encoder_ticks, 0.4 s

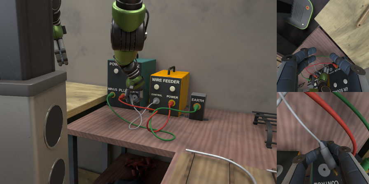R joints -8 23 56 -35 -79 -67, 628 -194 907, 20 11 -97, 6 99 12, 0, tips 0 2 141, 12 -1 144, -12 1 144. L joints -23 -5 128 -21 -86 -136, 455 84 1124, 9 -19 -98, 92 39 1, 33, tips 0 26 145, 12 -24 147, -12 -24 147. Torso joints 823. Base. Camera -425 -260 1219, 97 4 -23, 5 -100 4
1955,2310,2687,1650,1148,1287,0,0,2,141,12,-1,144,-12,1,144,1787,1990,3504,1813,1071,506,33,0,26,145,12,-24,147,-12,-24,147,823,0,0,2048

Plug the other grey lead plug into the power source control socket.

1973,2283,2678,1617,1277,1120,0,0,23,126,12,-21,132,-12,-18,133,1787,1990,3504,1812,1071,506,33,0,26,145,12,-25,146,-12,-25,146,823,0,0,2048
